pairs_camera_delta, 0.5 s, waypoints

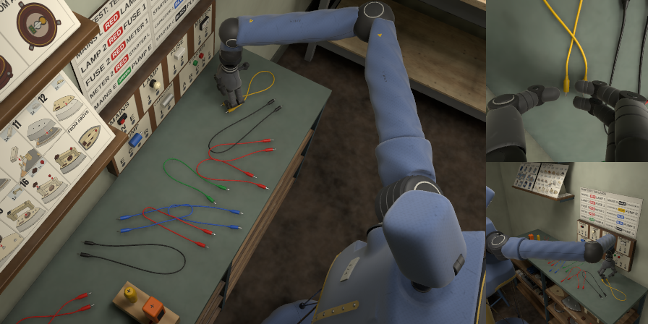R -62 -245 1788, -8 48 87, 52 77 -37, 22, tips 0 -23 159, 15 21 160, -15 21 160. Base. Camera 1489, 7 -48 -87

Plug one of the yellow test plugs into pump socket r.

position x=-2 y=-2 z=+31 rotation rx=+0.2 ry=-0.6 rz=-0.5 grip=-1 thumb thumb_x=+0 thumb_y=+0 thumb_z=+0 index index_x=+0 index_y=+0 index_z=+0 middle middle_x=+0 middle_y=+0 middle_z=+0 | base forward=+0 left=+0 turn_left=+0.0
